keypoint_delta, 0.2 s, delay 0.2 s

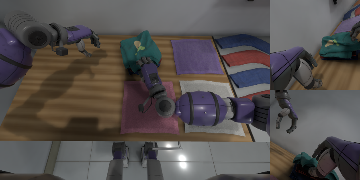R 22 429 304, -31 62 72, -12 -78 62, 30, tips 14 24 125, 21 69 125, 4 70 126, -13 70 122. L -186 370 362, 9 99 14, -54 17 -83, 40, tips 15 -19 125, 21 -74 126, 4 -74 126, -13 -75 122. Base. Head 0 66. Camera 1263, 0 91 41, 100 0 0

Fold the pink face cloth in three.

R509497478500504498499497503t500500500i500501500m500500500r500501500 L500500500497500497502499504t500500500i500500500m500500500r500501500
